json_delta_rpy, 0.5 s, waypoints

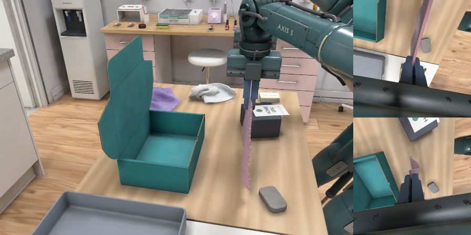R 361 73 1066, 1 1 -100, -100 0 -1, 3. L 362 275 1067, 0 0 -100, -100 -1 0, 3. Base. Camera 369 949 1411, 21 -84 -50, -97 -22 -3

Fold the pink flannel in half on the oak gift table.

{"right": {"position": {"x": -2.8, "y": 3.5, "z": 0.0}, "rotation": {"roll": 0.0, "pitch": 0.1, "yaw": 0.1}, "grip": 0.01}, "left": {"position": {"x": -2.8, "y": 3.5, "z": 0.0}, "rotation": {"roll": 0.4, "pitch": 0.2, "yaw": 0.0}, "grip": 0.00}, "base": {"forward": -0.6, "left": -0.1, "turn_left": 0.0}}
